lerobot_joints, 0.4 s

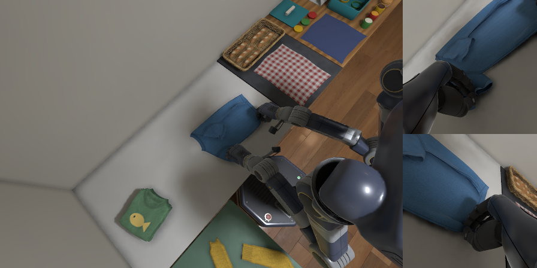R joints 29 -30 -51 110 -41 -55 30, 344 -64 14, 4 0 -100, 99 -13 4, 0, tips 16 44 120, 21 58 123, 4 61 124, -12 60 122, -28 62 109. L joints -14 -35 2 121 -3 -47 7, 309 159 14, 3 -1 -100, -99 13 -3, 0, tips 16 -46 120, 21 -59 124, 4 -61 124, -13 -62 122, -27 -64 110. Torso joints 652. Base. Camera 247 420 930, 27 -23 -94, -72 -69 -4
{"right_j1.pos": 29.5, "right_j2.pos": -29.8, "right_j3.pos": -50.5, "right_j4.pos": 110.1, "right_j5.pos": -41.1, "right_j6.pos": -54.9, "right_j7.pos": 30.3, "right_grip.pos": 0, "right_thumb_x.pos": 16.2, "right_thumb_y.pos": 44.0, "right_thumb_z.pos": 120.3, "right_index_x.pos": 20.5, "right_index_y.pos": 57.8, "right_index_z.pos": 123.3, "right_middle_x.pos": 4.1, "right_middle_y.pos": 60.9, "right_middle_z.pos": 123.7, "right_ring_x.pos": -12.5, "right_ring_y.pos": 60.2, "right_ring_z.pos": 121.8, "right_little_x.pos": -27.9, "right_little_y.pos": 62.1, "right_little_z.pos": 109.3, "left_j1.pos": -14.1, "left_j2.pos": -34.8, "left_j3.pos": 2.0, "left_j4.pos": 121.0, "left_j5.pos": -2.9, "left_j6.pos": -47.4, "left_j7.pos": 6.8, "left_grip.pos": 0, "left_thumb_x.pos": 16.3, "left_thumb_y.pos": -45.6, "left_thumb_z.pos": 119.5, "left_index_x.pos": 20.7, "left_index_y.pos": -58.8, "left_index_z.pos": 123.7, "left_middle_x.pos": 4.2, "left_middle_y.pos": -61.1, "left_middle_z.pos": 123.7, "left_ring_x.pos": -12.5, "left_ring_y.pos": -61.9, "left_ring_z.pos": 121.7, "left_little_x.pos": -27.4, "left_little_y.pos": -63.7, "left_little_z.pos": 109.6, "t1.pos": 652.0, "forward.pos": 0.0, "left.pos": 0.0, "turn_left.pos": 0.0}

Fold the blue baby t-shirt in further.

{"right_j1.pos": 30.1, "right_j2.pos": -28.7, "right_j3.pos": -51.0, "right_j4.pos": 109.6, "right_j5.pos": -40.4, "right_j6.pos": -55.4, "right_j7.pos": 30.2, "right_grip.pos": 0, "right_thumb_x.pos": 19.7, "right_thumb_y.pos": 68.1, "right_thumb_z.pos": 107.6, "right_index_x.pos": 20.2, "right_index_y.pos": 42.1, "right_index_z.pos": 117.5, "right_middle_x.pos": 4.5, "right_middle_y.pos": 52.3, "right_middle_z.pos": 120.9, "right_ring_x.pos": -12.5, "right_ring_y.pos": 56.8, "right_ring_z.pos": 121.8, "right_little_x.pos": -27.5, "right_little_y.pos": 59.2, "right_little_z.pos": 109.3, "left_j1.pos": -14.2, "left_j2.pos": -33.9, "left_j3.pos": 2.0, "left_j4.pos": 120.6, "left_j5.pos": -2.8, "left_j6.pos": -47.9, "left_j7.pos": 6.7, "left_grip.pos": 0, "left_thumb_x.pos": 19.4, "left_thumb_y.pos": -64.8, "left_thumb_z.pos": 109.1, "left_index_x.pos": 20.1, "left_index_y.pos": -43.5, "left_index_z.pos": 118.1, "left_middle_x.pos": 4.5, "left_middle_y.pos": -53.0, "left_middle_z.pos": 121.1, "left_ring_x.pos": -12.5, "left_ring_y.pos": -56.9, "left_ring_z.pos": 121.7, "left_little_x.pos": -27.5, "left_little_y.pos": -59.1, "left_little_z.pos": 109.7, "t1.pos": 652.0, "forward.pos": -0.1, "left.pos": 0.0, "turn_left.pos": 0.0}
